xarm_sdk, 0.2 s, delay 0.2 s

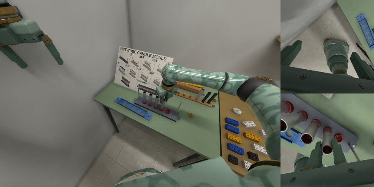R 460 -234 917, -1 -2 -100, 10 -99 2, 22. L 521 273 1202, 0 1 -100, 0 -100 -1, 110. Base. Camera 139 -16 1379, 66 -14 -74, -21 -98 0
right.set_servo_cartesian([460.1, -233.6, 917.1, 178.8, 0.4, 5.7])
right.set_gripper_position(170)
left.set_servo_cartesian([521.1, 272.9, 1201.7, -179.7, -0.1, 0.1])
left.set_gripper_position(850)
base.move(0.0, 0.0, 0.0)

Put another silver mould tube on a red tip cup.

right.set_servo_cartesian([459.9, -233.5, 913.3, 179.1, 0.9, 5.9])
right.set_gripper_position(101)
left.set_servo_cartesian([522.9, 272.3, 1201.2, -179.6, 0.0, 0.1])
